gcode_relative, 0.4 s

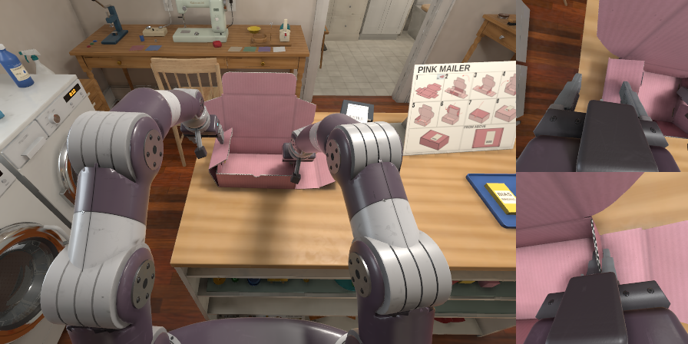R 638 -122 882, 54 0 -84, 0 -100 0, 6. L 630 155 982, 51 -2 -86, -4 -100 0, 72. Base. Head 0 47. Camera 20 1 1484, 68 0 -73, 0 -100 0

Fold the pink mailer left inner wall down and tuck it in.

T1 G91 G1 X0.0 Y0.0 Z0.0 A0.0 B0.0 C0.0 S0.3
T2 G91 G1 X-1.7 Y-42.9 Z-40.4 A0.1 B0.3 C-0.2 S66.4
